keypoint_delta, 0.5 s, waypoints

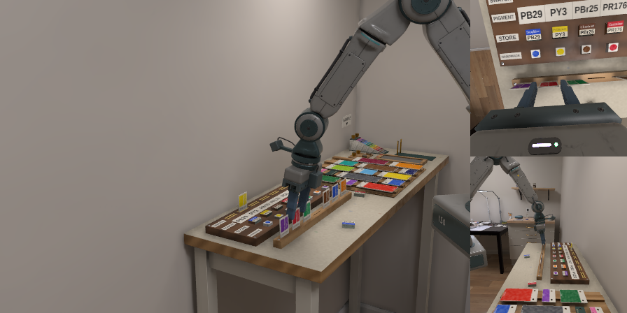R 140 447 1173, -14 99 10, 57 0 82, 47. Base. Camera 491, -1 25 97, 100 2 0

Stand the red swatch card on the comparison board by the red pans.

R500500500506500509493500490 B500500500
